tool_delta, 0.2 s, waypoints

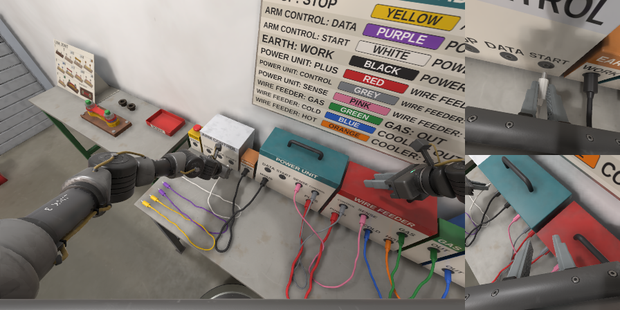R 412 505 309, -28 82 51, 88 0 47, 34. L -32 762 530, 33 79 52, 85 0 -53, 15. Base. Head 0 51. Camera 820, 0 78 62, 100 0 0

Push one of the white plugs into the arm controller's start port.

R500500500 L505500503500499499485 B500500500 E500500
